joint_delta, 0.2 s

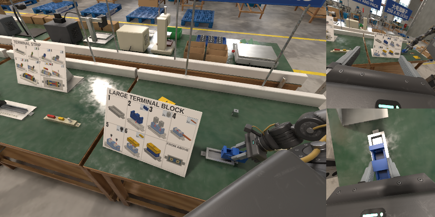R joints 41 101 -100 123 -9 1 -130, 260 -472 885, 36 38 -85, 72 -69 -1, 36. L joints -17 61 41 112 -59 46 -121, 408 408 1172, 43 -90 -10, -90 -44 4, 110. Torso joints 809. Head -29 46. Camera 121 -39 1506, 61 -33 -72, -48 -88 0

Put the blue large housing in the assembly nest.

R508475522517478463521489 L501501499499500500500500 E501500
